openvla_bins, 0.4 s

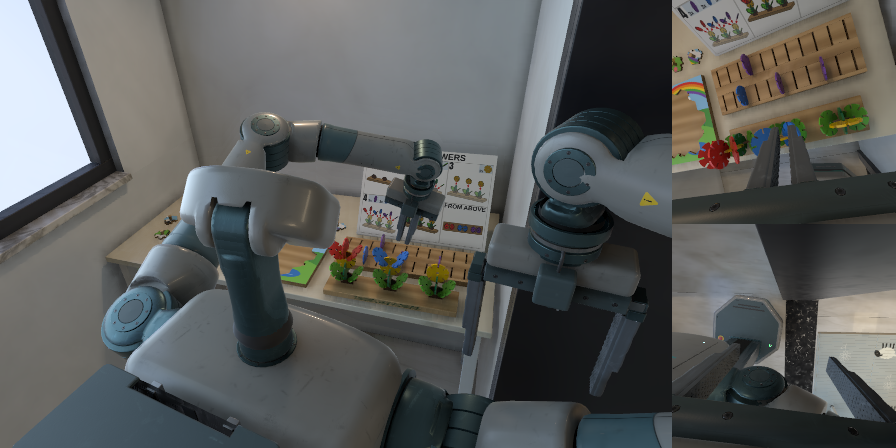R 228 160 514, 5 84 54, 89 20 -40, 128. L 176 33 1129, -6 65 76, 90 37 -25, 12. Base. Camera 845, -5 -84 -54

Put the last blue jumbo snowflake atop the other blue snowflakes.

128 128 128 128 128 128 255 92 122 180 105 125 98 25 128 128 128
